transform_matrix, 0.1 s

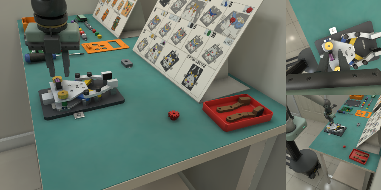R 469 201 81, 1 16 -99, 96 -26 -3, 24. Camera 410 -401 363, 38 77 -52, 90 -43 3
matrix: 0.264 0.965 0.007 0.469 0.952 -0.261 0.159 0.201 0.155 -0.035 -0.987 0.081; gripper: 0.024

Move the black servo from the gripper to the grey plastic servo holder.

matrix: 0.045 0.999 0.002 0.462 0.981 -0.045 0.187 0.195 0.187 -0.006 -0.982 0.081
